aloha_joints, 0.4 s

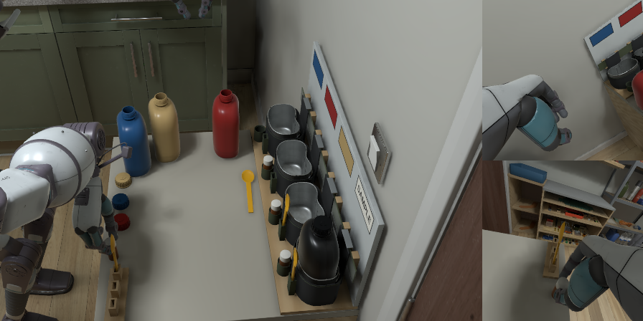R joints 132 52 -130 140 -114 104 14, 487 -306 63, 24 -4 -97, -18 -98 0, 8, tips 21 37 153, 24 77 155, 9 54 84. L joints 122 85 -83 131 59 -70 57, 629 387 284, 15 2 -99, -98 -11 -15, 23, tips 21 -36 153, 29 -80 155, 5 -80 155. Torso joints 416. Base. Camera 816 -1060 1102, -2 71 -70, 100 4 1
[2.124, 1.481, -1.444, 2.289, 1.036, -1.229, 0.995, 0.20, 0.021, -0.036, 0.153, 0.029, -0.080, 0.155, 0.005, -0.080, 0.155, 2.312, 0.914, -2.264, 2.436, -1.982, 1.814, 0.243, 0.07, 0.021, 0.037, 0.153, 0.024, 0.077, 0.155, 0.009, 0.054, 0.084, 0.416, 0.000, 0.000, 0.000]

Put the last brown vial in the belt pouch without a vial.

[2.128, 1.481, -1.440, 2.286, 1.042, -1.232, 0.991, 0.20, 0.021, -0.036, 0.153, 0.029, -0.081, 0.155, 0.005, -0.080, 0.155, 2.380, 0.848, -2.198, 2.377, -1.856, 1.824, 0.193, 0.00, 0.022, 0.049, 0.150, 0.026, 0.066, 0.152, 0.009, 0.054, 0.080, 0.414, 0.000, 0.000, 0.000]
